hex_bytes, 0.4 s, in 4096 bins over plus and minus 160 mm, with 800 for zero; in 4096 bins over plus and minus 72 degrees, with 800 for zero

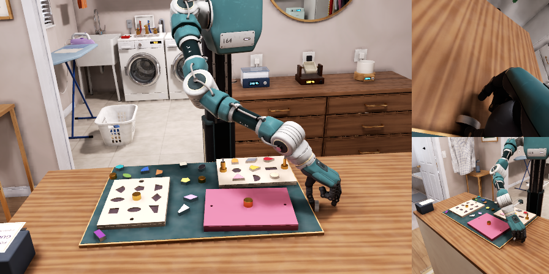R 308 590 889, 0 100 0, 97 0 -24, 28, tips 15 17 124, 15 77 126, 6 44 74, -10 40 66, -21 39 60. Base. Camera 1495, -2 39 92, 100 4 0

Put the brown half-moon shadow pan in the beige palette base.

80B87D7EB800800800B3B800800800800800800800800800800800800800800800800800800
